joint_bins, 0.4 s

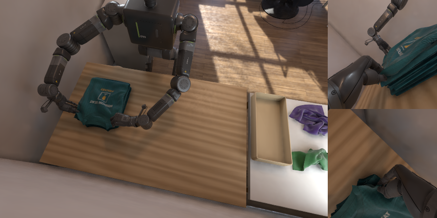R joints 74 46 -73 55 -97 84 -89, 575 -369 89, -4 68 -74, 11 -73 -68, 0, tips 15 37 125, 21 50 126, 7 50 126, -13 47 122, -28 49 109. L joints 59 7 -59 45 125 -53 -91, 570 -102 85, 10 -61 -79, -1 79 -61, 0, tips 15 -41 126, 21 -56 127, 4 -55 127, -13 -48 122, -28 -49 109. Torso joints 312. Base. Camera 840 287 1070, -39 -11 -92, -24 97 -1

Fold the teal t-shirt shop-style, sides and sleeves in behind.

127 129 128 129 128 127 128 1 128 128 128 128 128 128 128 128 128 128 128 128 128 128 128 128 127 128 127 128 128 127 0 128 128 128 128 128 128 128 128 128 128 128 128 128 128 128 128 128 128 128
